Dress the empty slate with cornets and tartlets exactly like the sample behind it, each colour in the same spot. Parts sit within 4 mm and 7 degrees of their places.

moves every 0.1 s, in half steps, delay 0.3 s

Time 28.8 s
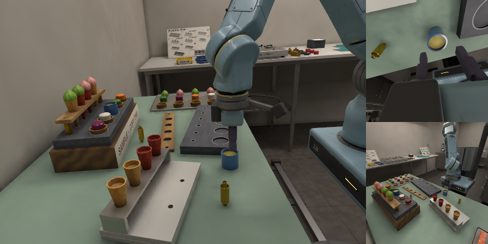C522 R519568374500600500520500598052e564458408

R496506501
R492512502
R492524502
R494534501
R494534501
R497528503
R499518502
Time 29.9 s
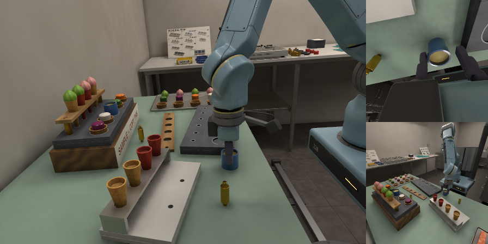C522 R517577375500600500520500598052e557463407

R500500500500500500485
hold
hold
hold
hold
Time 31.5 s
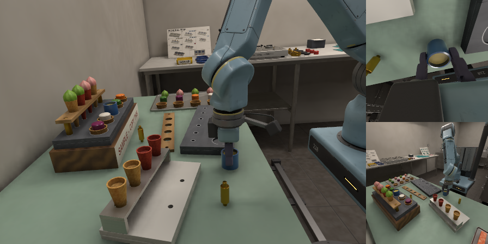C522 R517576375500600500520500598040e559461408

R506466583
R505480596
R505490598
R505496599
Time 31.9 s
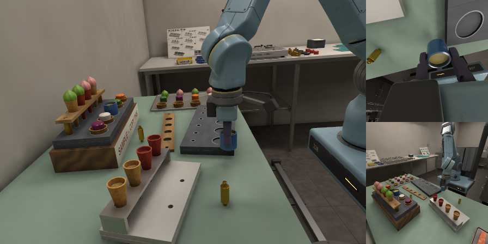C522 R518566386500600500521500598040e568456416

R506502595
R507506595
R506510591
R505510579e510508543
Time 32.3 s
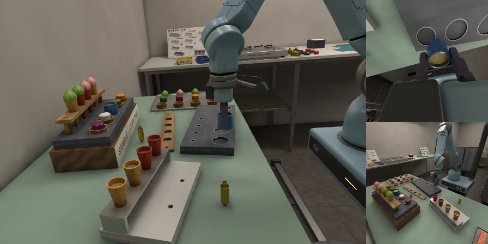C522 R520564407500600500520500598040e574454426

R503510563
R502508543
R501506522
R502504510
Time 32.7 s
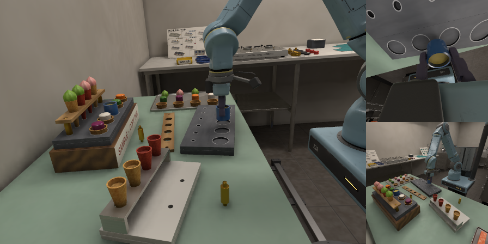C522 R521566426501600500520500598040e576456435

hold
R500500500
hold
hold
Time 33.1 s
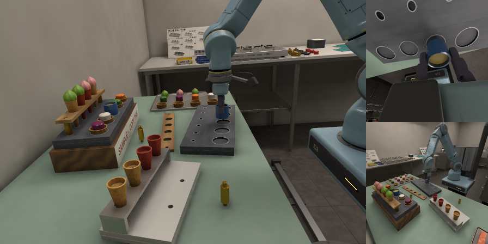C522 R522567430500600500520500598040e576456436

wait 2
R505504497
R509508494
R507512494
R503512497
R498512500
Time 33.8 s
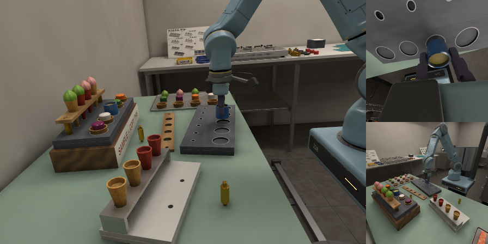C522 R522568430501600500520500598040e576456436

R495510503
R495508505
R497506503
R498506500
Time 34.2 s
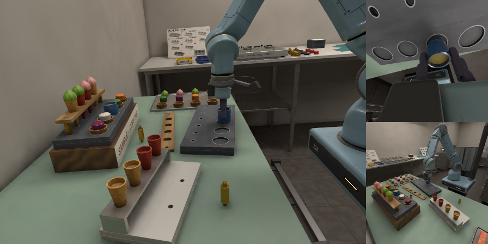C522 R523571429501600500520500598040e574457436

R500506500
hold
hold
hold
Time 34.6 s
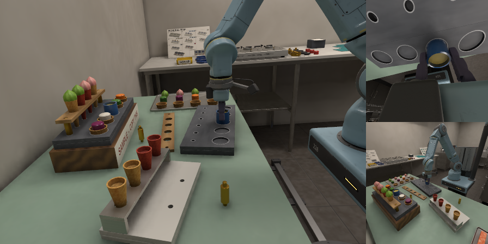C522 R522572430500600500520500598040e573458437

R500500500500500500510
R500500500500500500507
hold
hold
R500494500
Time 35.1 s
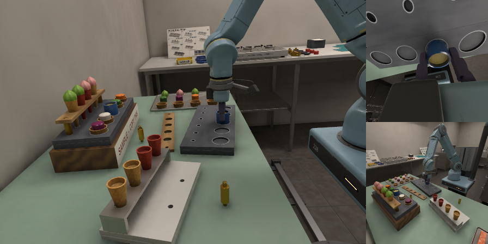C522 R522572430500600500520500598044e573458437

R500480498
R499468494
R500458490
R497456472
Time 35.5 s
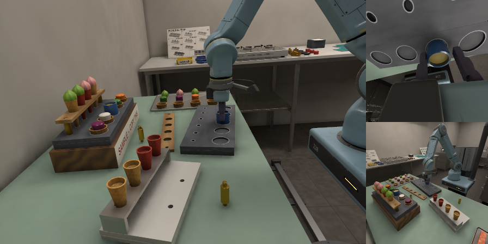C522 R522572430500600500520500598047e573458437

R495464444
R490476418500500500500
R490484406
R491490401e483500465
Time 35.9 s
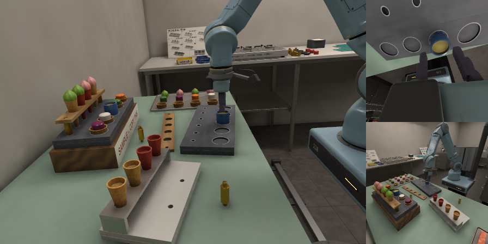C522 R522564427500600500521500598047e578454433

R490496400
R490500400
R490502398
R490504400
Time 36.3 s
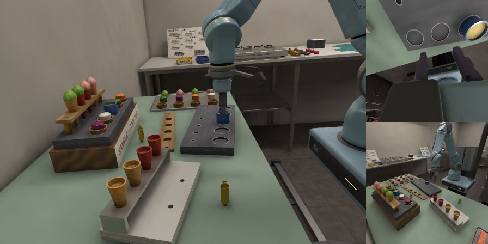C522 R519559404500600500521500598047e575453422

R490504400
R490506398
R490508400e463522456
R490510398
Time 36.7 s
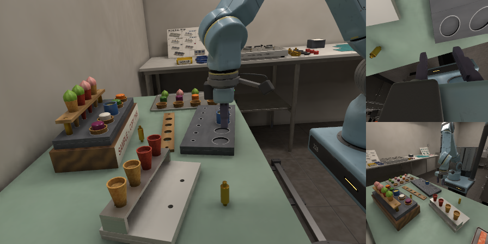C522 R517560382500600500521500598047e568455412

R490512400500502500500
R491512410
R492512424
R495508444
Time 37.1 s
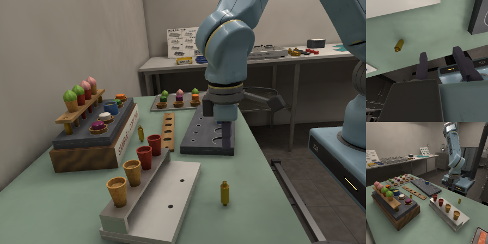C522 R514562360500600500521500598047e560461401

R498506466
R498504482
R499502494
R500500498
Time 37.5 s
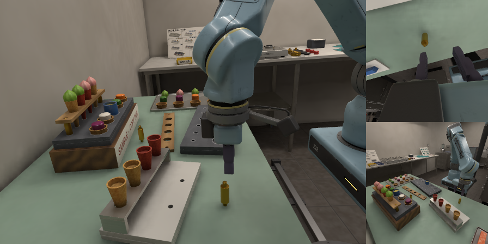C522 R512564344500600501522499598047e556465393

hold
hold
hold
hold
hold
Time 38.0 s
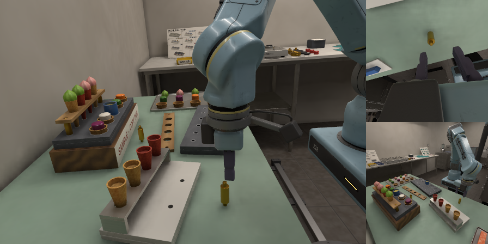C522 R512564343500600500522500598047e555465392

R496508501500500500483
R492518500
R490534500
R494544499
R496544501e475524498
R497540505
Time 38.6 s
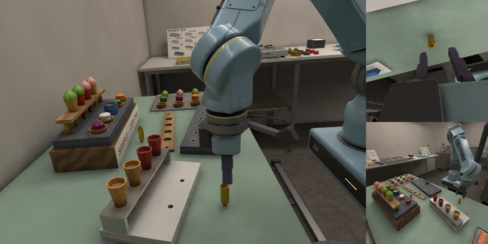C522 R511567343500600500522500598034e554466392

R498528507
R500516502
hold
hold
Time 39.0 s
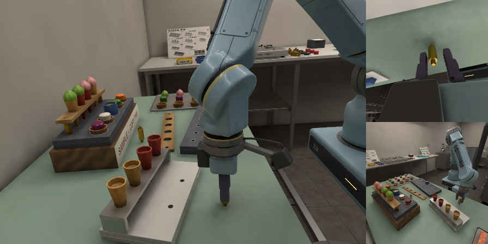C522 R510576344500600500522500598030e549471391

hold
R500500500500500500482
hold
hold
hold
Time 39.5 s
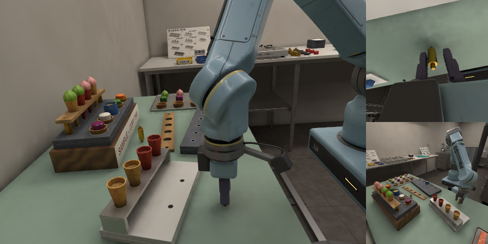C522 R510578344500600500522500598030e548472390

hold
hold
R500500500500500500496
hold
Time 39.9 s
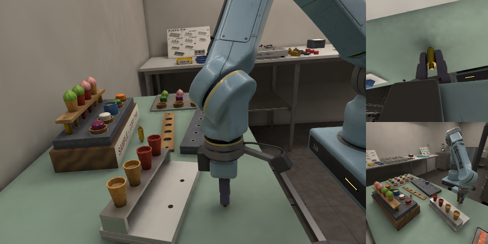C522 R510578344500600500522500598015e548472390

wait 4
R499490502
R498480509
R493472531
R489472556
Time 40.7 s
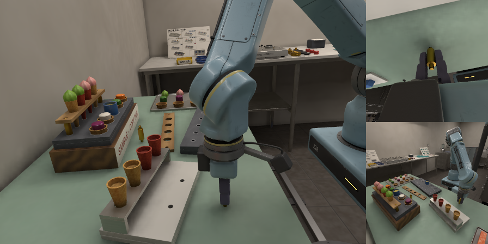C522 R510577344500600500521500598015e548472391

R484474580
R481476591
R480480597
R480484597
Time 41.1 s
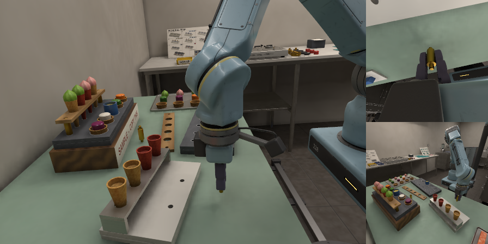C522 R509572351500600500522500598015e551468396

R481486599500500500500e513492563
R479490602
R481496599
R481500591
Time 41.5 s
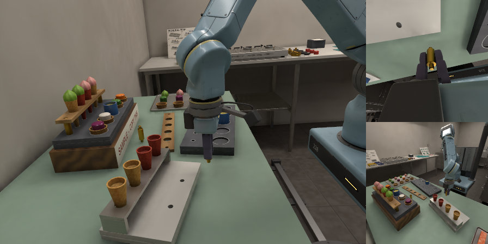C522 R504568374500600500521500598015e556464412

R484506580
R487510567
R490512544
R493510524
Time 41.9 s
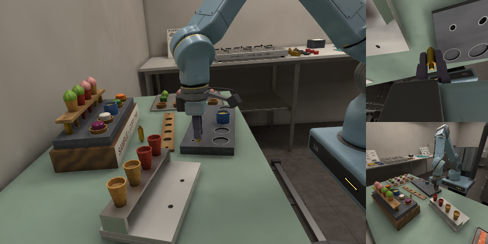C522 R501567393500600500521500598015e557464420

R498506509
hold
R500500500
hold
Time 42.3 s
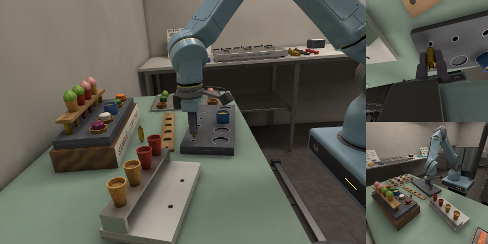C522 R499569403500600500521500598015e557466425

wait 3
R501502498
R501502496
R501504496
R500504498
R499506502
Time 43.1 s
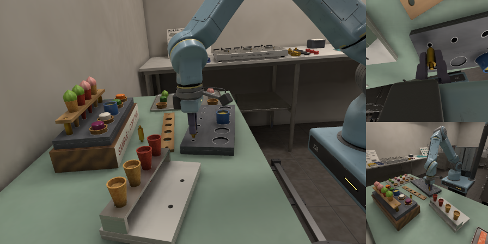C522 R499570403500600500521500598015e557466425

R495508503
R495508503
R496506501
R500504500
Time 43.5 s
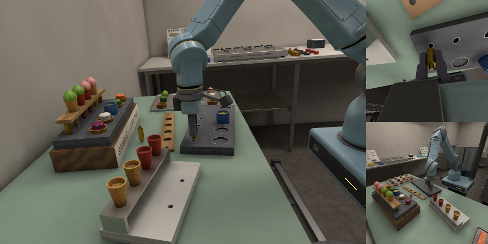C522 R499571403500600500521500598015e556467425

R502506500
R502510500
R500508500
R500504500
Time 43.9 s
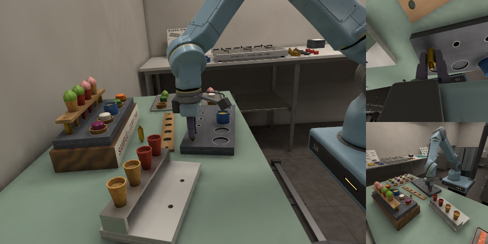C522 R498572403500600500521500598015e555467425

hold
hold
hold
R500500500500500500515
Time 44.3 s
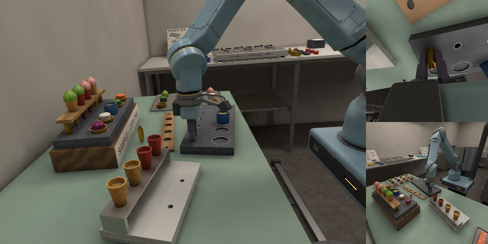C522 R498574403500600500522500598015e554468425

hold
hold
hold
hold
hold
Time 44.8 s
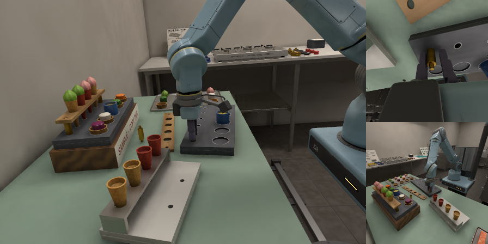C522 R498574403500600500521500598029e554468425

R500494500
R500484498
R499468496
R498454499e524482505
R485448508500498502500
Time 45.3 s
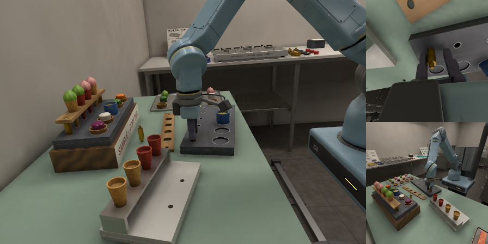C522 R498573403500600500521500598030e554468425

R467454518499494504500
R445468528500488508500
R425480537501484512500
R415494541501482514500
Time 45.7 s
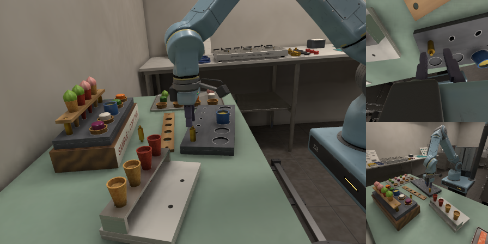C522 R495562405499600500520500598030e559464426

R416506543501482514500
R423514539501484512500
R438520532500488510500
R456520523501494506500
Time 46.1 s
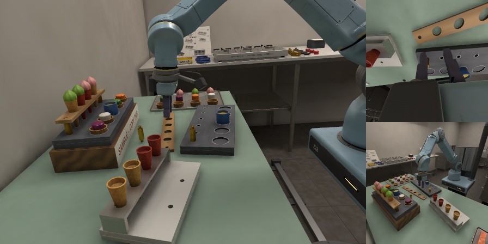C522 R480559412490600500508500600030e555468429

R474516512501498504500
R487510505
R495504503
R498502500500500500500
